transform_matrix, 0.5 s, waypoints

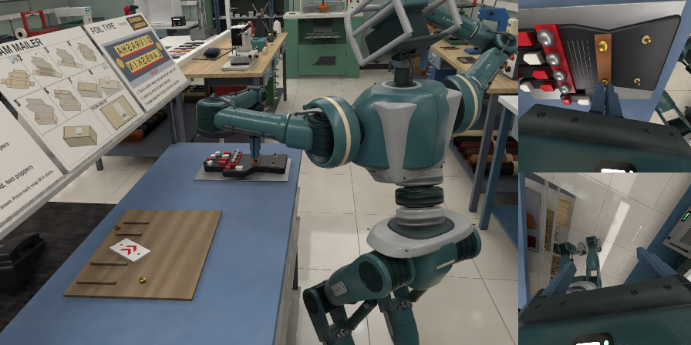R 312 -310 321, 0 0 -100, 0 -100 0, 110. L 459 232 70, -7 9 -99, -76 -65 0, 4. Base. Camera -787 800 646, 82 -38 -43, -44 -90 -5
right matrix: 1.000 -0.001 0.000 0.312 -0.001 -1.000 0.003 -0.310 0.000 -0.003 -1.000 0.321; gripper: 0.110
left matrix: 0.649 -0.757 -0.073 0.459 -0.752 -0.653 0.091 0.232 -0.116 -0.004 -0.993 0.070; gripper: 0.004
base: 0.000 0.000 0.000

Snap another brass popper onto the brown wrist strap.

right matrix: 1.000 -0.001 0.000 0.312 -0.001 -1.000 0.002 -0.310 0.000 -0.002 -1.000 0.321
left matrix: 0.653 -0.757 -0.004 0.460 -0.757 -0.653 0.012 0.232 -0.011 -0.005 -1.000 0.054; gripper: 0.007
